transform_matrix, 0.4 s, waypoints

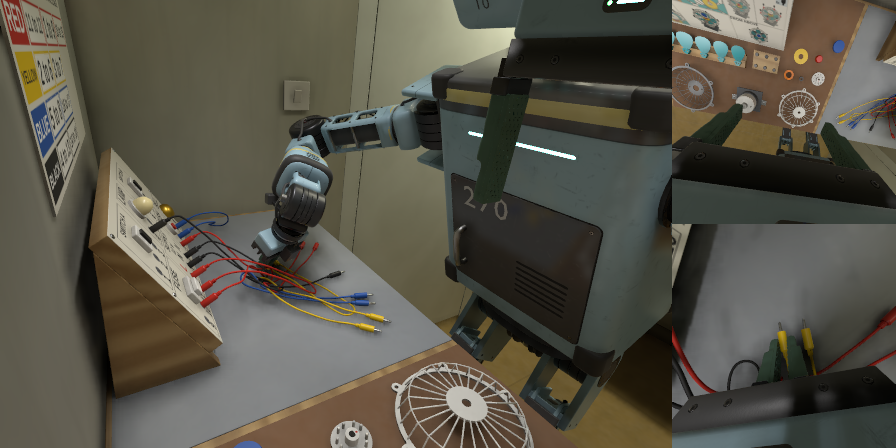R 396 -363 16, 21 -49 -85, -92 -39 0, 10. L 398 220 369, 0 0 -100, 0 -100 0, 110. Base. Camera 621 319 441, -47 -79 -41, -87 48 7
right matrix: 0.333 -0.920 0.207 0.396 -0.777 -0.392 -0.492 -0.363 0.533 0.003 -0.846 0.016; gripper: 0.010
left matrix: 1.000 0.001 0.000 0.398 0.001 -1.000 -0.001 0.220 0.000 0.001 -1.000 0.369; gripper: 0.110
base: 0.000 0.000 0.000

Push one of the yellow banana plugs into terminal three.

right matrix: 0.642 -0.711 0.288 0.429 -0.645 -0.704 -0.299 -0.332 0.415 0.007 -0.910 0.146; gripper: 0.000
